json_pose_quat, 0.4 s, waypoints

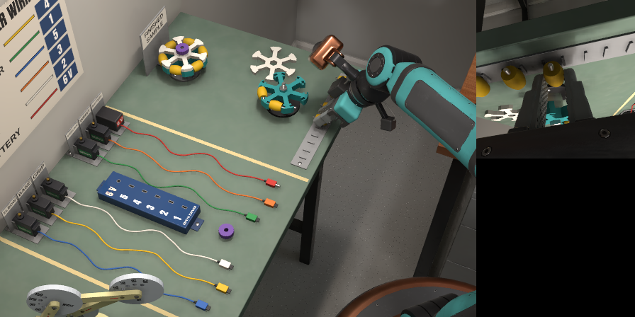R 480 -150 32, 56 14 -82, -24 97 0, 20. Camera -41 738 1164, 41 -47 -78, -78 -63 -2
{"arm": {"position": [0.480, -0.150, 0.032], "rotation": [0.300, -0.113, 0.947, 0.036], "gripper": 0.020}}

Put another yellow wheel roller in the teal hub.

{"arm": {"position": [0.489, -0.146, 0.060], "rotation": [0.299, 0.112, 0.947, -0.038], "gripper": 0.000}}
